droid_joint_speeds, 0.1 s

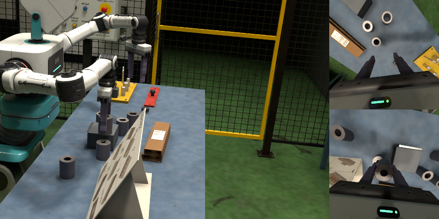R joints 99 35 -88 116 -80 93 -98, 374 -109 132, -1 0 -100, 0 100 0, 56. L joints 120 52 -102 100 110 -99 97, 444 270 226, 0 1 -100, -77 64 0, 70. Torso joints 366. Base. Camera 672 -1756 825, -4 94 -34, 99 7 8

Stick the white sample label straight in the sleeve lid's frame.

[0.00, -0.69, -0.08, -0.91, -0.06, -0.03, -0.23, 0.69, 0.00, 0.00, 0.00, 0.00, 0.00, 0.00, 0.00, 0.45, -0.002, 0.000, 0.000, 0.00]
